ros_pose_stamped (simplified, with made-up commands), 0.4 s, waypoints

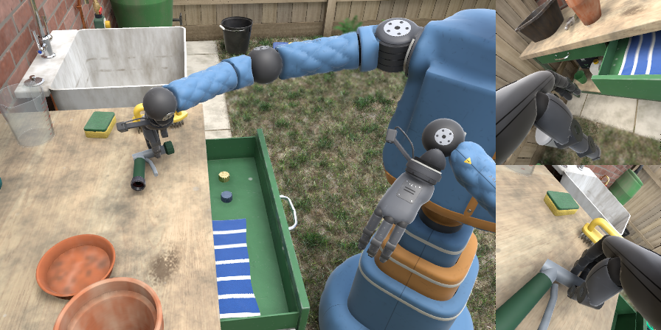R 513 -665 198, -1 1 -100, -51 -86 0, 17, tips 16 28 123, 25 61 125, 6 62 124, -13 41 58. L 436 -76 227, -1 -7 -100, -100 1 1, 91, tips 17 7 123, 28 -99 125, 6 -102 125, -17 -101 121. Camera 1038 33 853, -61 -46 -64, -61 79 2
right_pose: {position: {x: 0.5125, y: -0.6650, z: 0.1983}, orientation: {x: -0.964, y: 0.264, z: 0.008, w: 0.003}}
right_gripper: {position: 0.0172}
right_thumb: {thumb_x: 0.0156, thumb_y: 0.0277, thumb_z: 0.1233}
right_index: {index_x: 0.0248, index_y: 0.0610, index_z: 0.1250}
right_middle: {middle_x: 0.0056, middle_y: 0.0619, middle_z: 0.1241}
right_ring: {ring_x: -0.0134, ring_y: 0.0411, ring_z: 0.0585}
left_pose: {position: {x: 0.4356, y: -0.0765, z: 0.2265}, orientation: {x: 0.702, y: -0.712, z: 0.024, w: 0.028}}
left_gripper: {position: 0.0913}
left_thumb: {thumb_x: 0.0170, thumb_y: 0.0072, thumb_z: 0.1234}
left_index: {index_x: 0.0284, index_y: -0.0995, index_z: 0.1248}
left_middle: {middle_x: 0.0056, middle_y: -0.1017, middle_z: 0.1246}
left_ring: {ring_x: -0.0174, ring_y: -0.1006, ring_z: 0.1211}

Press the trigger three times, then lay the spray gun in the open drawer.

right_pose: {position: {x: 0.5204, y: -0.6074, z: 0.2514}, orientation: {x: -0.974, y: 0.210, z: -0.005, w: 0.088}}
right_gripper: {position: 0.0028}
right_thumb: {thumb_x: 0.0214, thumb_y: 0.0652, thumb_z: 0.1057}
right_index: {index_x: 0.0228, index_y: 0.0394, index_z: 0.1159}
right_middle: {middle_x: 0.0056, middle_y: 0.0442, middle_z: 0.1158}
right_ring: {ring_x: -0.0134, ring_y: 0.0421, ring_z: 0.0565}
left_pose: {position: {x: 0.4692, y: -0.0939, z: 0.2661}, orientation: {x: 0.672, y: -0.718, z: 0.120, w: 0.137}}
left_gripper: {position: 0.0825}
left_thumb: {thumb_x: 0.0170, thumb_y: 0.0022, thumb_z: 0.1235}
left_index: {index_x: 0.0280, index_y: -0.0967, index_z: 0.1244}
left_middle: {middle_x: 0.0056, middle_y: -0.0962, middle_z: 0.1241}
left_ring: {ring_x: -0.0173, ring_y: -0.0959, ring_z: 0.1211}
